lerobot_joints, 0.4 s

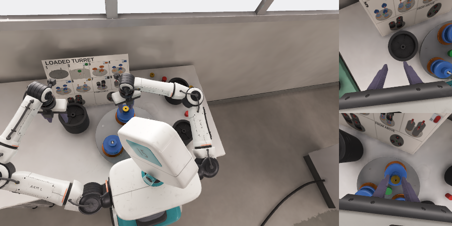R joints 105 6 -91 77 -75 94 -120, 459 26 154, -1 0 -100, 21 -98 0, 44. L joints 122 61 -103 98 107 -103 25, 438 346 203, 0 0 -100, -20 -98 -1, 57. Torso joints 329. Base. Camera -26 146 1196, 35 -30 -89, -28 -94 20
{"right_j1.pos": 105.4, "right_j2.pos": 5.6, "right_j3.pos": -90.8, "right_j4.pos": 76.9, "right_j5.pos": -74.7, "right_j6.pos": 94.3, "right_j7.pos": -120.2, "right_grip.pos": 35, "left_j1.pos": 121.9, "left_j2.pos": 61.4, "left_j3.pos": -102.6, "left_j4.pos": 97.9, "left_j5.pos": 106.8, "left_j6.pos": -103.3, "left_j7.pos": 25.1, "left_grip.pos": 45, "t1.pos": 328.8, "forward.pos": 0.0, "left.pos": 0.0, "turn_left.pos": 0.0}

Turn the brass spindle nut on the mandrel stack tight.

{"right_j1.pos": 105.5, "right_j2.pos": 5.8, "right_j3.pos": -90.8, "right_j4.pos": 77.5, "right_j5.pos": -75.1, "right_j6.pos": 94.0, "right_j7.pos": -119.8, "right_grip.pos": 15, "left_j1.pos": 121.9, "left_j2.pos": 61.4, "left_j3.pos": -102.6, "left_j4.pos": 97.9, "left_j5.pos": 106.8, "left_j6.pos": -103.3, "left_j7.pos": 25.1, "left_grip.pos": 45, "t1.pos": 328.8, "forward.pos": -0.2, "left.pos": 0.0, "turn_left.pos": 0.0}
